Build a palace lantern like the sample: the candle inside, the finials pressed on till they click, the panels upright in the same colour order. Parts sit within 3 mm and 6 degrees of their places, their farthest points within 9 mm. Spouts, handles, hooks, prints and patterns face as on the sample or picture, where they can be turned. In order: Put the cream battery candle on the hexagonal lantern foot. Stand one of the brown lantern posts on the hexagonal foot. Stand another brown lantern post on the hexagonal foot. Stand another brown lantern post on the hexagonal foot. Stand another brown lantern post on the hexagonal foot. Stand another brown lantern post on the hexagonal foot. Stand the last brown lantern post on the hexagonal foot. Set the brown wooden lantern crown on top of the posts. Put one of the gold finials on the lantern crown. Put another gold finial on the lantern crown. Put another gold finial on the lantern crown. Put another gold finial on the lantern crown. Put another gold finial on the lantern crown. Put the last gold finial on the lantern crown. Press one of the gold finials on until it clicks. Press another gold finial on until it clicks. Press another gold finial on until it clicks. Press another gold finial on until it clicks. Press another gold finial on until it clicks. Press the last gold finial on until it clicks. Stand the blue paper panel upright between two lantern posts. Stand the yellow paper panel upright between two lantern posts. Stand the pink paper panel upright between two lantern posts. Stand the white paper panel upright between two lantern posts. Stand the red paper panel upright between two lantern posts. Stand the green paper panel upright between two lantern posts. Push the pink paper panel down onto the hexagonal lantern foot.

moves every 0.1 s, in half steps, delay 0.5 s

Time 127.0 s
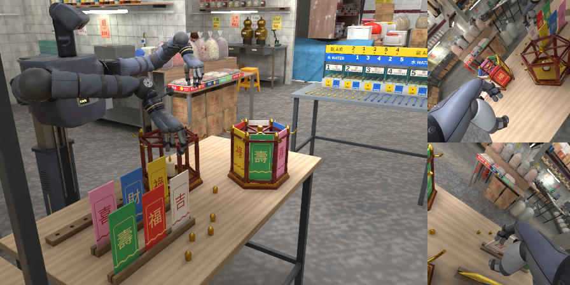C520 R472602520500600500580500440040t515519625i524574626m506575626r490540566l479538559e382543494 L479573659500600500438500579040t515481624i523425626m507426625r490459566l478461560e424557739

hold
hold
hold
hold
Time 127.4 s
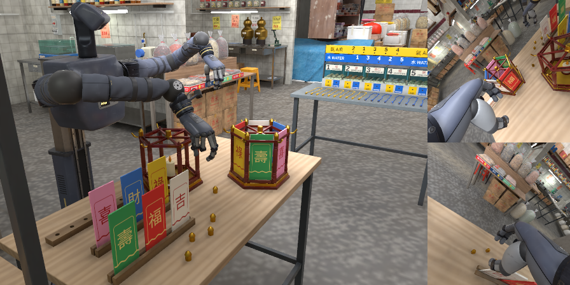C520 R495602511500600500580500440040t515519625i524574626m506575626r490540566l479538559e404543486 L502574650500600500438500579040t515481624i523425626m507426625r490459566l478461560e446557730

hold
hold
hold
hold
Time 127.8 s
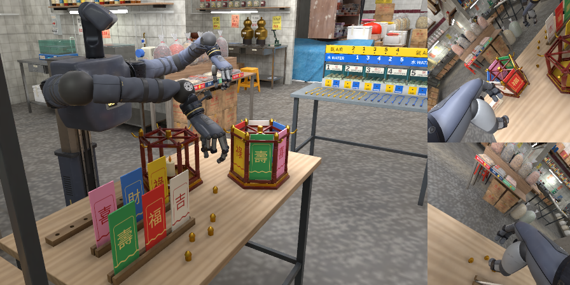C520 R500602509500600500580500440040t515519625i524574626m506575626r490540566l479538559e410543483 L508573648500600500438500579040t515481624i523425626m507426625r490459566l478461560e452557728

hold
hold
R501520498
R500544500
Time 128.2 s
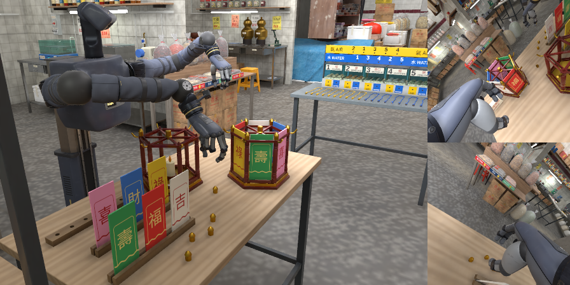C520 R500602509500600500580500440040t515519625i524574626m506575626r490540566l479538559e410543484 L507573648500600500438500579040t515481624i523425626m507426625r490459566l478461560e452557728

R497570501
R497588501
R497602501e514540504
R498608499
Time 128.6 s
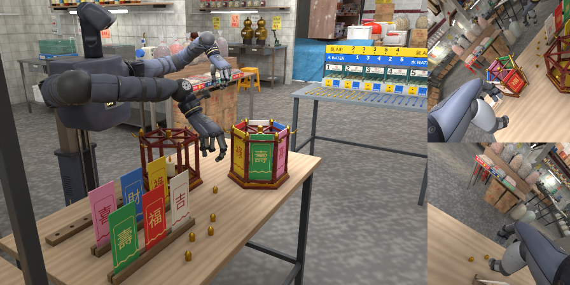C520 R500602509500600500580500440040t515519625i524574626m506575626r490540566l479538559e410543484 L507573648500600500438500579040t515481624i523425626m507426625r490459566l478461560e452557728

R498604499
R497596501
R497574501
R498552499e511524509
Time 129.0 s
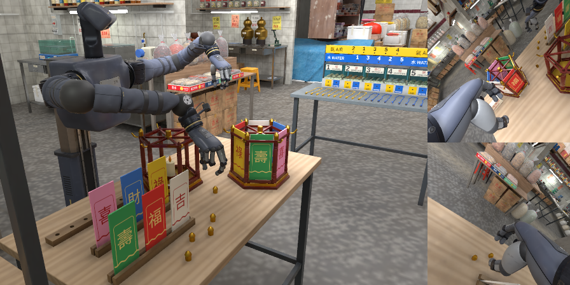C520 R499616509500600500580500440040t515519625i524574626m506575626r490540566l479538559e411550483 L507573648500600500438500579040t515481624i523425626m507426625r490459566l478461560e452557728

R500530500
R499516502
R500506500
hold
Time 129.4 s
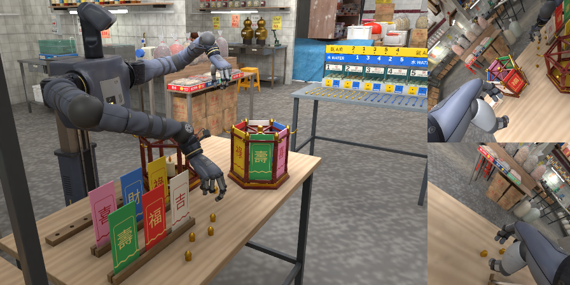C520 R499639509500600500580500440040t515519625i524574626m506575626r490540566l479538559e415560485 L507573648500600500438500579040t515481624i523425626m507426625r490459566l478461560e452557728

hold
R498500499
hold
hold
